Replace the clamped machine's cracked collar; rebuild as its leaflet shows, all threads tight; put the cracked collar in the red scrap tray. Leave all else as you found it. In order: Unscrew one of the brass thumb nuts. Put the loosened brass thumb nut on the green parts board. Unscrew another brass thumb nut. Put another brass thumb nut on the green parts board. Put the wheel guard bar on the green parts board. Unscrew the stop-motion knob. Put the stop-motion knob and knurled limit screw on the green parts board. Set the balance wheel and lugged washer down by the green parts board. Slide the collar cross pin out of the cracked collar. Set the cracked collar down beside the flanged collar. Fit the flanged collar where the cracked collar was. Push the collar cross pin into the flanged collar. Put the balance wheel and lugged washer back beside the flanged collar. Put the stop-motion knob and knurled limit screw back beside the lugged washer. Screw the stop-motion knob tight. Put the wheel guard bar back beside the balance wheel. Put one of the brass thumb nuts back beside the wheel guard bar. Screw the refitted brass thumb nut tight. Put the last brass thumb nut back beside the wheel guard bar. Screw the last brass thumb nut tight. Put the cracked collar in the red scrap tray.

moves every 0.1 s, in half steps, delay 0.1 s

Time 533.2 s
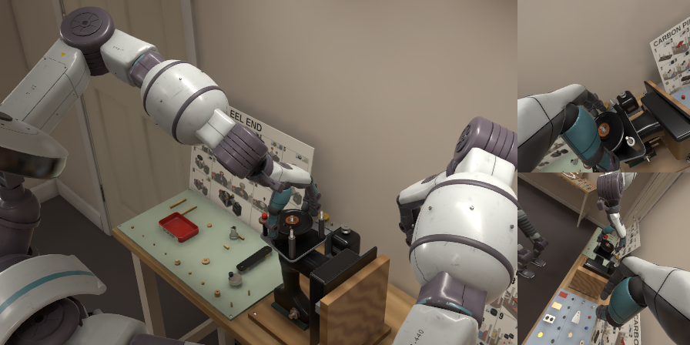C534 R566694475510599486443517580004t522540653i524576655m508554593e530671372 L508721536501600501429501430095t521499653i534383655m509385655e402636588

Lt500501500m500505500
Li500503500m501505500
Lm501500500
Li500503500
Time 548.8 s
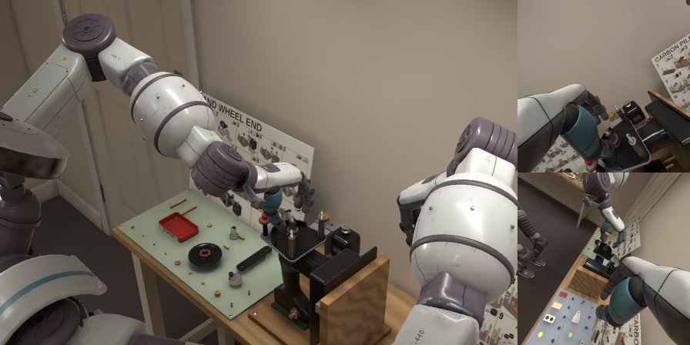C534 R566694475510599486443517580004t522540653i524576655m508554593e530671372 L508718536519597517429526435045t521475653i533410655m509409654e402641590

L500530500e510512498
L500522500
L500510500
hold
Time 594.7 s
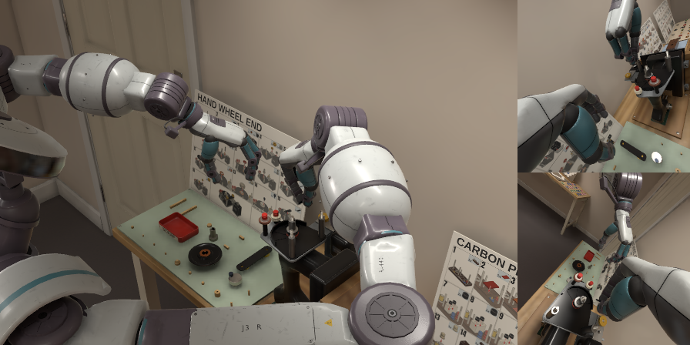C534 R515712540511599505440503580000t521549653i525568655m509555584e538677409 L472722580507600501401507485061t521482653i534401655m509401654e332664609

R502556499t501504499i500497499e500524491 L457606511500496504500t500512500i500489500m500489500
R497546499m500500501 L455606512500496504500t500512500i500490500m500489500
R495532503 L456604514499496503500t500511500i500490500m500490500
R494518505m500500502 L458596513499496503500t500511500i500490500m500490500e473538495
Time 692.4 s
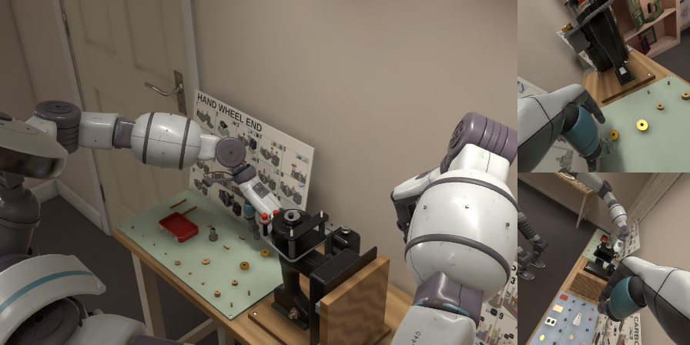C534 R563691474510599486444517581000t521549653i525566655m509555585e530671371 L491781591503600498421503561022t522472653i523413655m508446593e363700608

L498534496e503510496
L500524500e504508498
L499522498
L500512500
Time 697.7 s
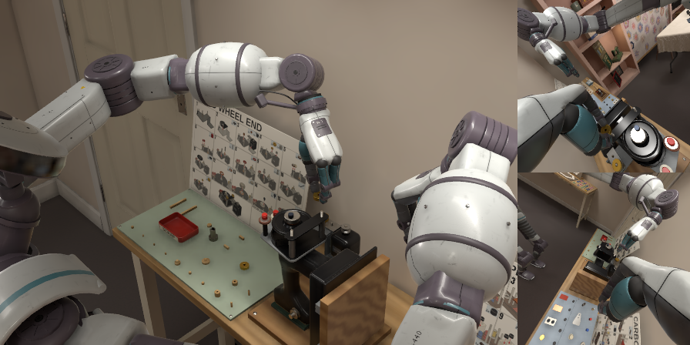C534 R563691474510599486444517581000t521549652i525566655m509555585e530670371 L523705537501600497458503591007t522461653i524423654m509444579e408665593

L503524496
L501514502499500498500
hold
hold
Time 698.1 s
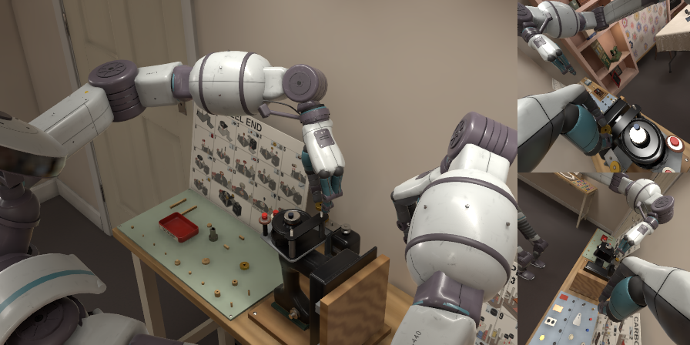C534 R563691474510599486444517581000t521549652i525566655m509555585e530670371 L524709536501600497459503591007t522461653i524423654m509444579e410668592

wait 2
L500500500
hold
L501502502
Lt502488497
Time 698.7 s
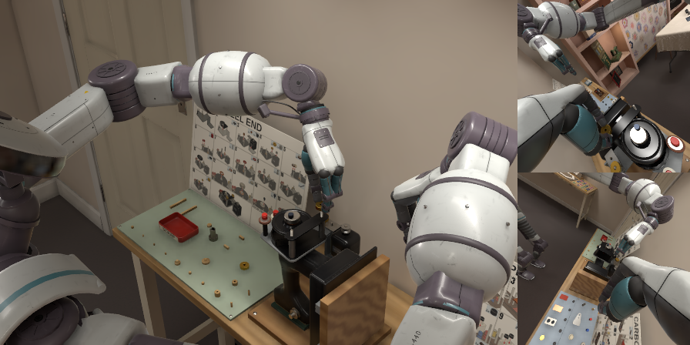C534 R563691474510599486444517581000t521549652i525566655m509555585e530670371 L524709535501600497459504591007t522461653i524423654m509444579e410668592

L501504502
hold
L500504500
hold
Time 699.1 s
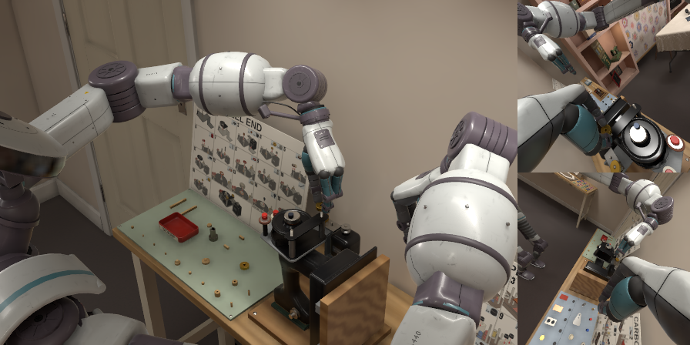C534 R563691474510599486444517581000t521549652i525566655m509555585e530670371 L524710536501600497459504591007t522461653i524423654m509444579e410669592

L500504500
hold
L500504500
L500504500
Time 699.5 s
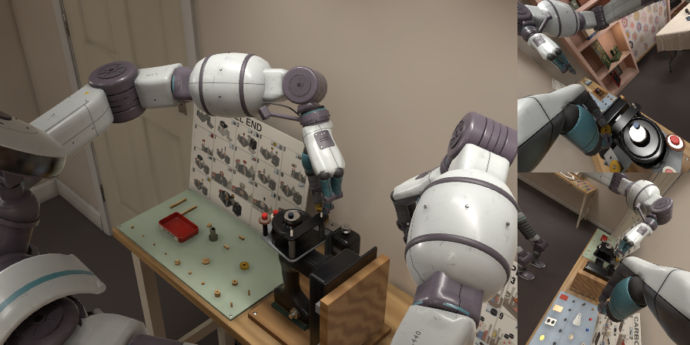C534 R563691474510599486444517581000t521549652i525566655m509555585e530670371 L524710536501600497459504591007t522461653i524423654m509444579e410669592

L500506500
L500506500
L500506500
L500508500
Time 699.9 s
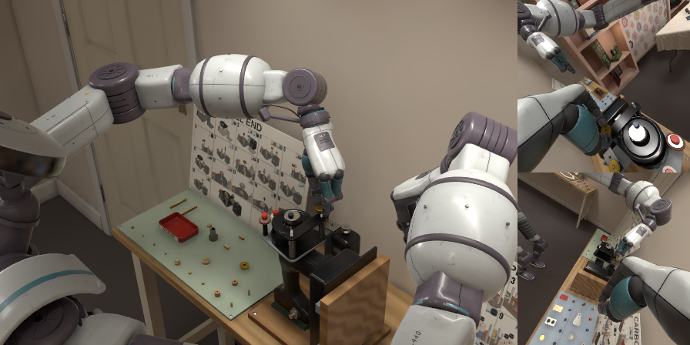C534 R563691474510599486444517581000t521549652i525566655m509555585e530670371 L524712536501600497459504591007t522461653i524423654m509444579e410670592

L500508500
L500510500
L500508500
L500508500
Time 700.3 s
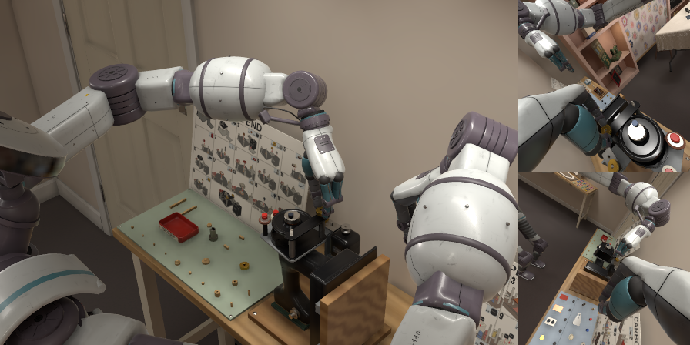C534 R563691474510599486444517581000t521549652i525566655m509555585e530670371 L524713536501600497459504591007t522461653i524423654m509444579e410671593

L500500500
hold
hold
hold
hold
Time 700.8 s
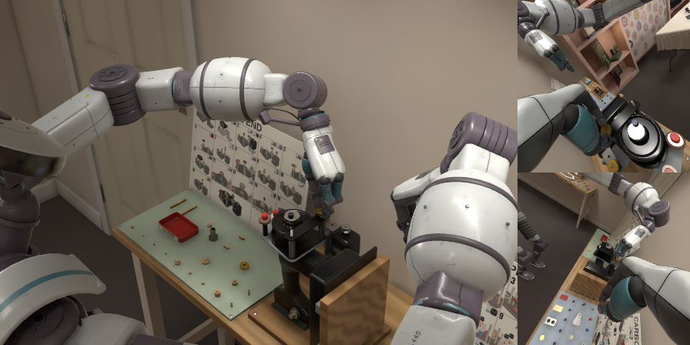C534 R563691474510599486444517581000t521549652i525566655m509555585e530670371 L524713536501600497459503591007t522461653i524423654m509444579e410671593

Ri501497500
Lt501490497i501509497
Lt500496499i500504499
Ri500497499 Lt500501500i500499500
hold
Li500499500
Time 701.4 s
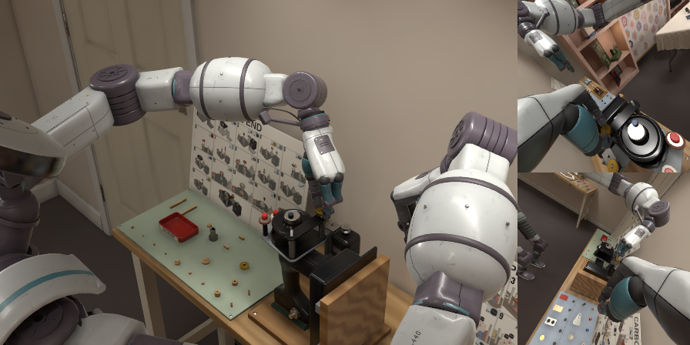C534 R563691474510599486444517581000t521549652i525566655m509555585e530670371 L524713536501600497459503591010t521463653i523421654m509444579e410671593

Lt501501500
Lt501503500i500498500
Li500498500
hold
Lt500502500m500501506
L503500501t499501500i499499500m500502509
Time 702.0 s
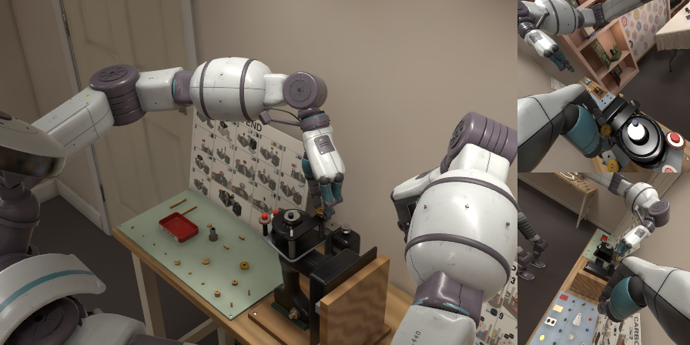C534 R563691474510599486444517581000t521549652i525566655m509555585e530670371 L524713536501600497459504591014t522466653i523419654m509444579e410671593

L519498509497500499500i499498500m500502509
L535498519495498498500m500502505
L526500532495498498500t500501500m500500503
L500500538m500499503
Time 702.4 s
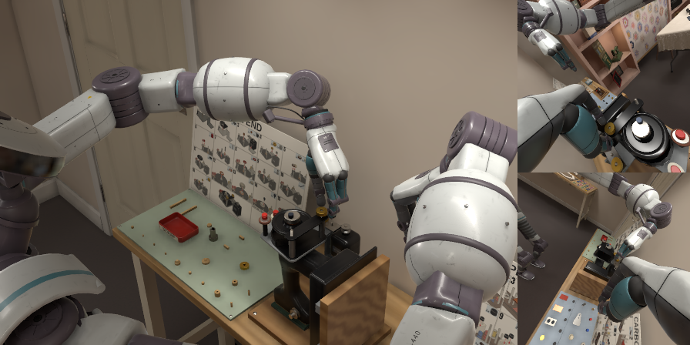C534 R563691474510599486444517581000t521549652i525566655m509555585e530670371 L528713537502600495459505591014t521467653i523417654m509447589e413672591

L472500515m500499502e471496518
L456498481m500499502e464492521
L444498471m500499502e456492525
L438500476i501505500
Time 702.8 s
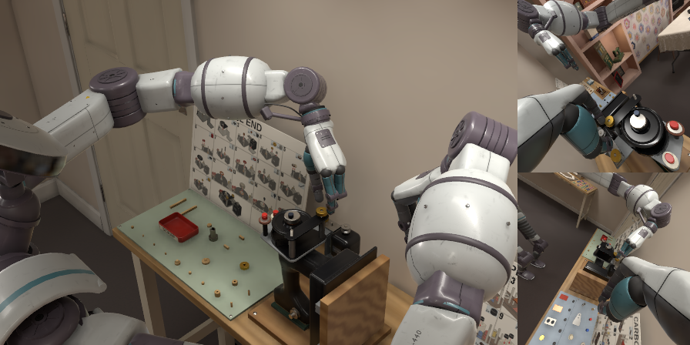C534 R563691475510599486444517581000t521549652i525566655m509555585e530670371 L525713540503600494458507591018t521467653i522412655m509446591e409672594

L467500462500502500500i501508499
L510500440
L541502461i500501500e547498474
L553502504i500499500e542498476
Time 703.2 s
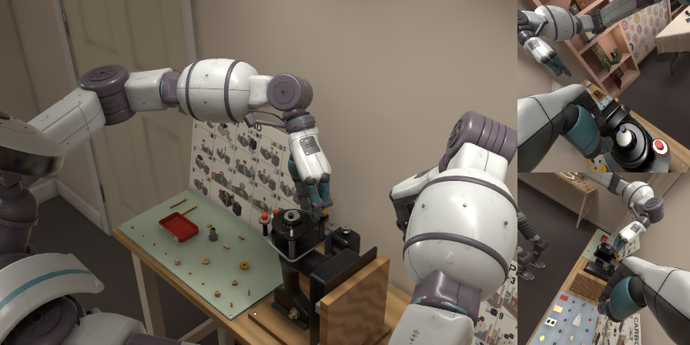C534 R562691475510599486444517581000t521549652i525566655m509555585e530670371 L518713532503600494459507591015t521468653i523418654m509446593e405673595

L558500524e539500475
L558500521t493497500e544500471
L533502538t492492499
L493504561t496492499
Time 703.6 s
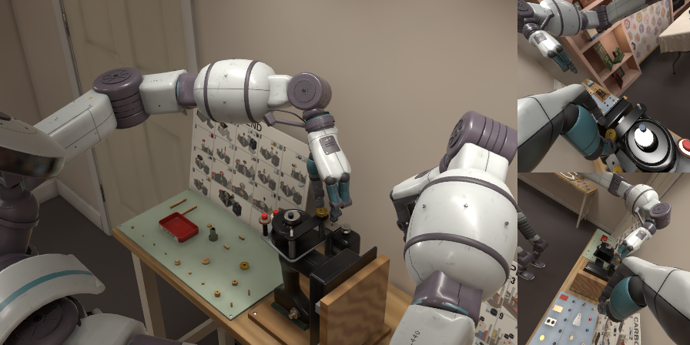C534 R563690475510599486444517581000t521549652i525566655m509555585e530670371 L529713534503600494459507591021t523473654i523417654m509446593e414672590

Ri501498499 L462500542t500498500
Rt501502499 L447498496e459496526
Ri500498499 L442498474t502501500e455490526
L441500477
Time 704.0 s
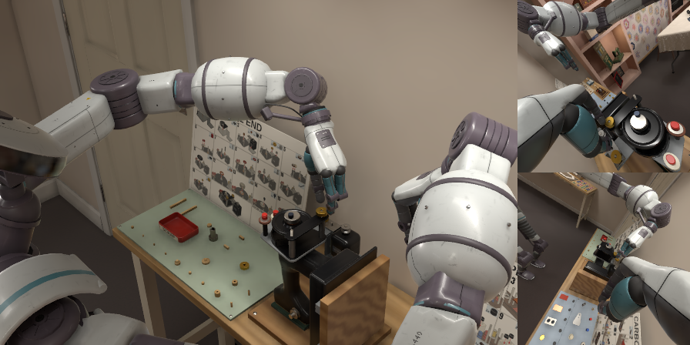C534 R563691474510599486444517581000t521549652i526566655m509555585e530670371 L525713540503600494459507591017t520466653i522412655m509446593e409673594

L470502463i501507500
L511502439i500504500
L541502461i500501500e547498474
L551502505e542498476
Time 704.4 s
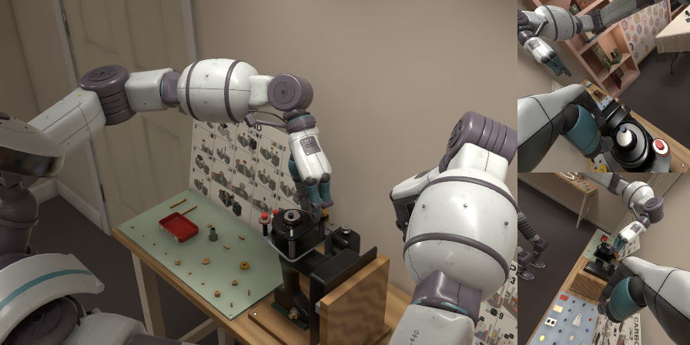C534 R563691474510599486444517581000t521549652i525566655m509555585e530670371 L519713532503600494459507591015t521467653i523417655m509446593e405673595

L557500527e539498475
L559500523t492498500i500499500e546500470
L534502539t490493499e518504487
L495504560t495492499e480506514
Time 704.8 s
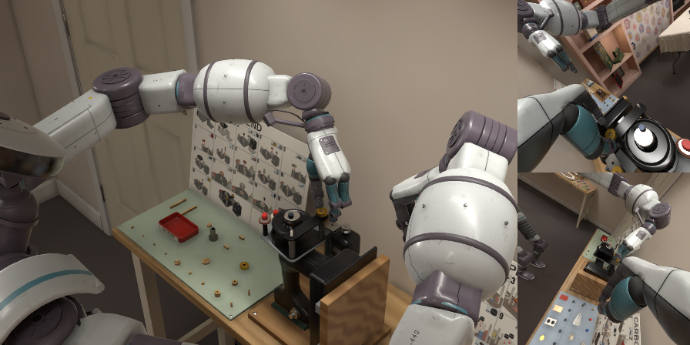C534 R563690475510599486444517581000t521549652i525566655m509555585e530670371 L529713534503600494459507591021t524473654i523417655m509446593e414672590

L462500542t500498499
L447498496t502500500
L442496474
L441500477i501505499e455494526
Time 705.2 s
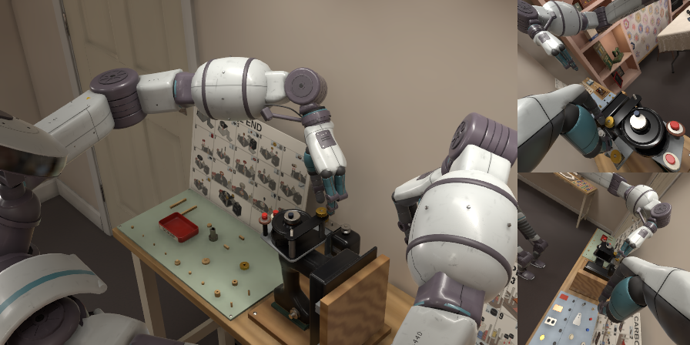C534 R563691474510599486444517581000t521549652i525566655m509555585e530670371 L525713540503600494459507591017t520466653i522412655m509446593e409673594

L470502463i501508499e486494509
L511502439e528494485
L541502461i500501500e547498474
L551500505i500499500e537496476
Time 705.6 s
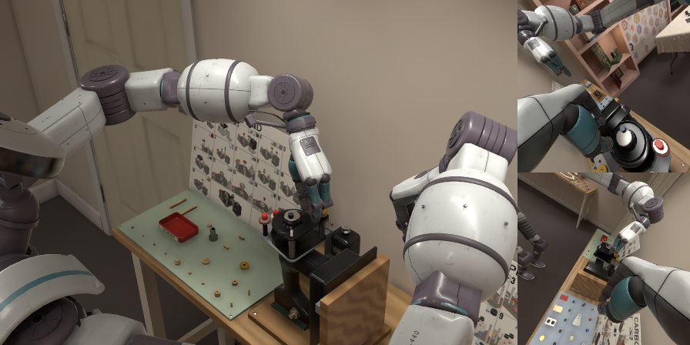C534 R563691474510599486444517581000t521549652i525566655m509555585e530671371 L519713532503600494459507591015t521467653i523418655m509446593e406672595

L557500527
L559500523t493497499
L533506538t492492498
L495504560t496492498e478506515
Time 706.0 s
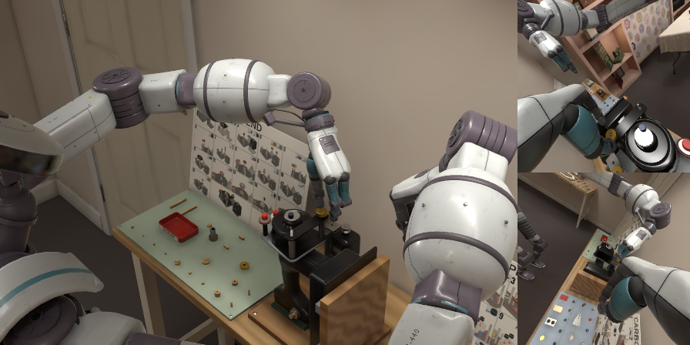C534 R563691474510599486444517581000t521549652i525566655m509555585e530670371 L527713534503600494459507591022t525474654i523417655m509446593e414672590

L462502542t500498500e456500529
L447498496t501501500e457494527
L440498475
L441498477t501501500
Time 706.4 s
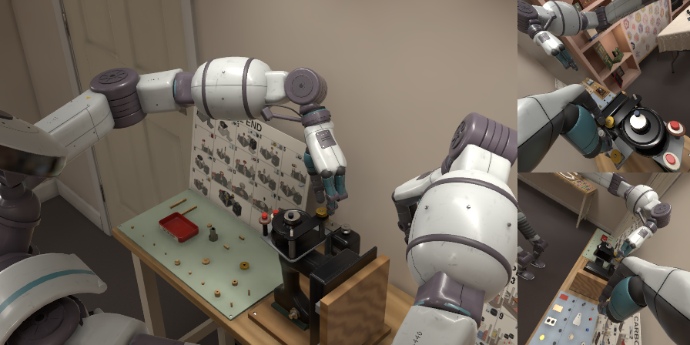C534 R563691474509599486444517581000t521549652i525566655m509555585e530670371 L525713540503600494459507591017t520466653i522412655m509446593e409673594

L471502463i501508499
L511502439e528496485
L541502461i500501500e547496474
L551500505i500499500e542502476
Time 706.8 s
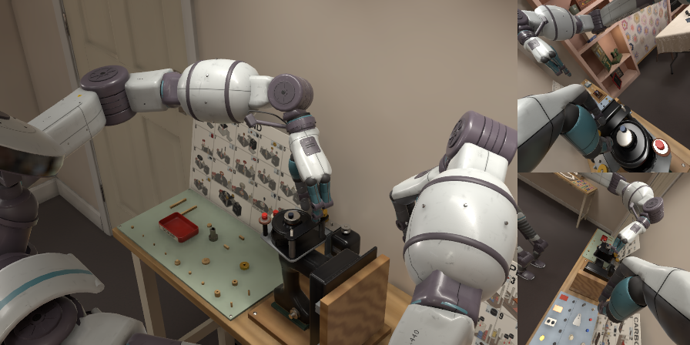C534 R563691474510599486444517581000t521549652i525566655m509555585e530670371 L519713532503600494459507591015t521467653i523418655m509446593e405672595

L557498527e539502475
L559500523t493497500e544502471
L533502538t491492499e523502487
L493504561t495493499e478506515
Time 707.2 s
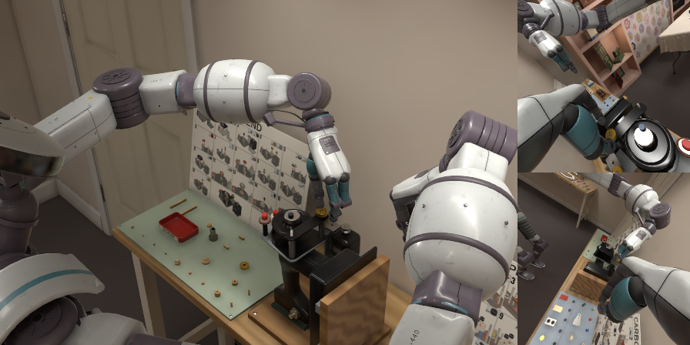C534 R563690475510599486444517581000t521549652i525566655m509555585e530670371 L529713534503600494459507591020t523472654i523417655m509446593e414672590

L461500540t500498500e458504528
L449496495t502501500e461500525
L442502474e456498525
L442502479
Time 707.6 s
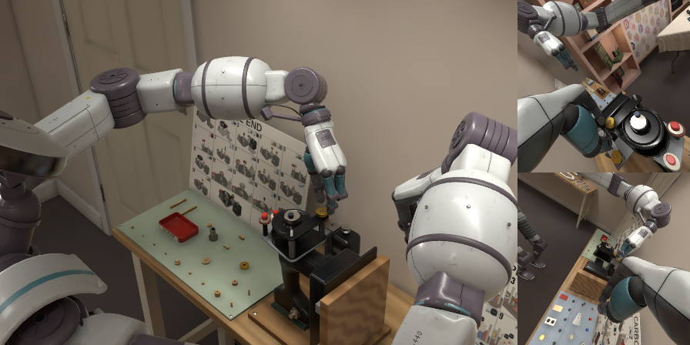C534 R563691474510599486444517581000t521549652i525566655m509555585e530671371 L525713540503600494459507591017t520466653i522413655m509446593e409673594

L471504463i501507499
L511506439
L541500461i500501500e545494474
L550500503i500499500e542498476
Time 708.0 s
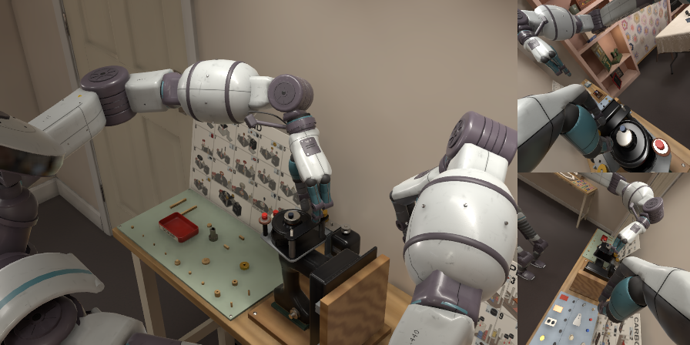C534 R563691474510599486444517581000t521549652i525566655m509555585e530670371 L519713532503600494459507591015t521467653i523417654m509446593e406673595

L556500525e537498476
L559500523t493497499
L534502539t491492499
L495504560t495492499
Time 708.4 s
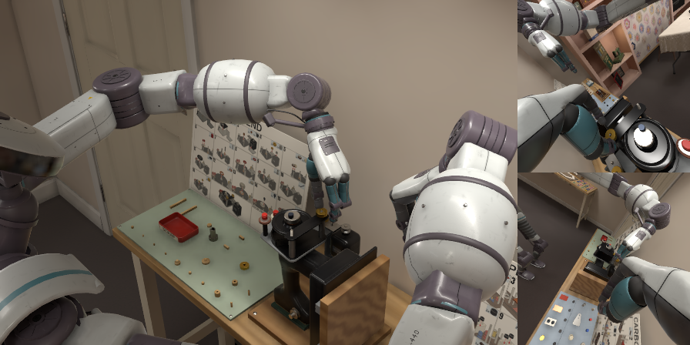C534 R563690475510599486444517581000t521549652i525566655m509555585e530670371 L529713534503600494459507591021t523473654i523417654m509446593e414672590

L462500542t500498500e458502528
L447498496t502500500e459494526
L441496477t502501500e455492526
L442500479
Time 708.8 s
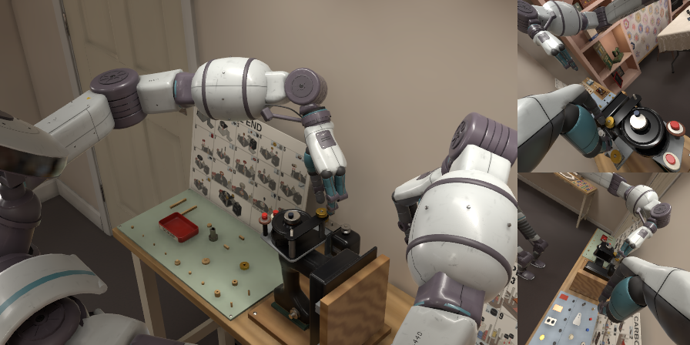C534 R564691474509599486444517581000t521549652i525566655m509555585e530671371 L526714541503600494459507591015t520466653i523416655m509446593e409673594

L471502463i501507499
L511504438i500504500
L540500459i500501500e545494474
L551502505e542498476
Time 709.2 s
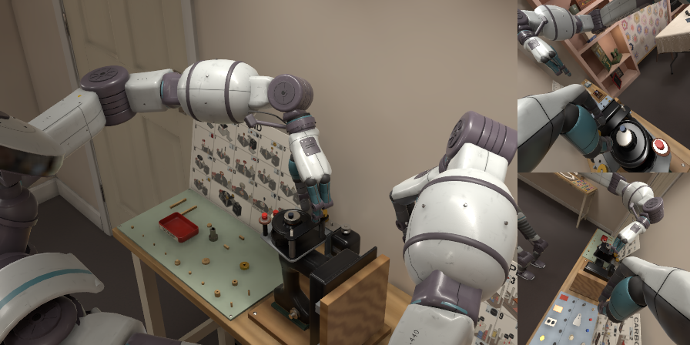C534 R563691474510599486444517581000t521549652i525566655m509555585e530670371 L519713532503600494459507591015t521467653i523417654m509446593e405673595

L557500527e539498475
L559500523
L536502539t491493499
L496504562t495492499
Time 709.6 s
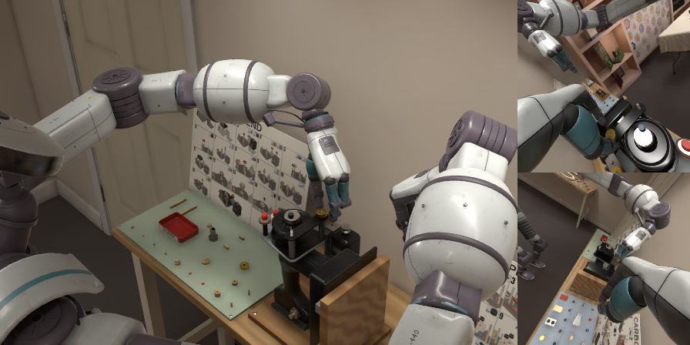C534 R563690475510599486444517581000t521549652i525566655m509555585e530670371 L529713534503600494459507591021t524473654i523417654m509446593e414672590

L462500542t499498500e456502529
L449498495t501500500e461496525
L465498477t502501500e475492514
L484500485e494498505
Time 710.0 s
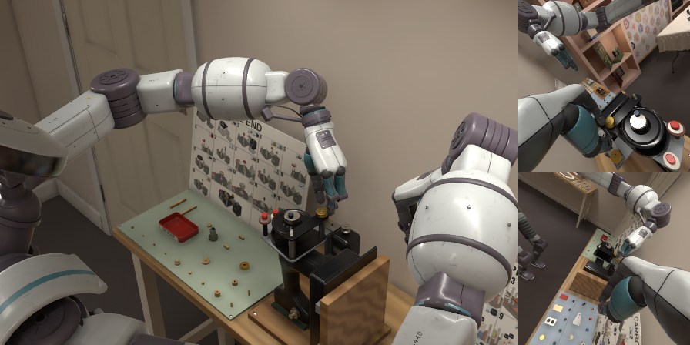C534 R563691474509599486444517581000t521549652i525566655m509555585e530670371 L525713540503600494459507591016t520466653i522413655m509446593e409673594

Li501505500
Li500505500
hold
L496504502i500505499
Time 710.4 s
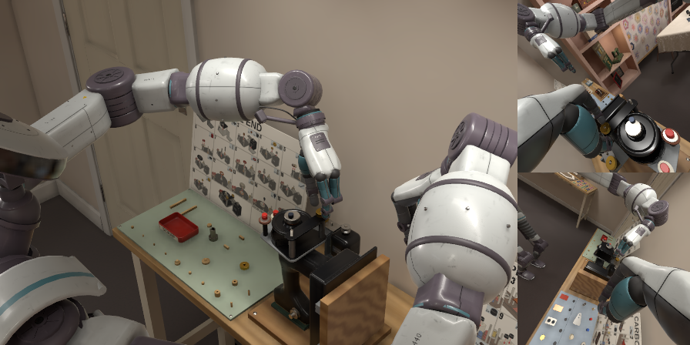C534 R563691474510599486444517581000t521549652i525566655m509555585e530671371 L523713538503600494459507591016t521467653i523414655m509446593e407673594

L476504500i501506499
L456504496i501507499
L473502471i501507499
L510500440e524488485
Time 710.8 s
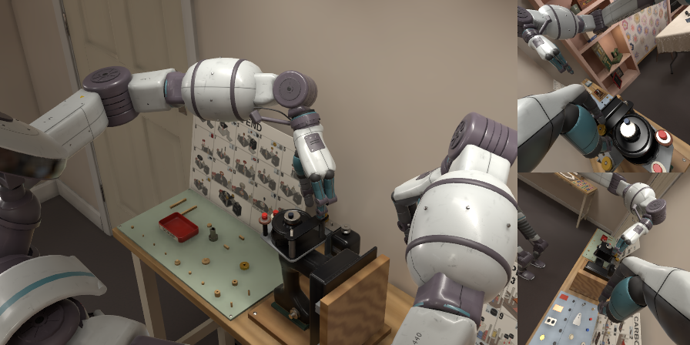C534 R563691474509599486444517581000t521549652i525566655m509555585e530671371 L519713537503600494459507591015t521467653i523416655m509446593e404673597

L540500457i500498500
L552500502i499496500
L558504526
L560504525t493499500
